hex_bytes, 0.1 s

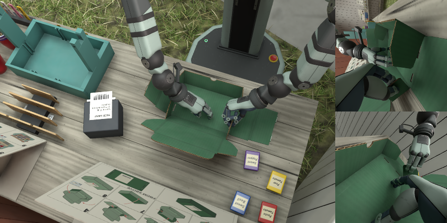R -12 1099 433, 3 100 -3, 89 -4 -46, 81, tips 12 -11 103, 20 90 104, 6 90 105, -8 34 56. L 100 1060 367, -24 78 -58, 94 3 -35, 0, tips 11 -34 104, 19 -45 105, 6 -45 105, -8 -36 47. Base. Camera 1111, -10 93 36, 99 10 0

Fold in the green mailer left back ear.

80080080080080080015980D7FF7FF800800800800800800800800800842802807800800800FFF8157FA7FC800800800800800800800800800800800800
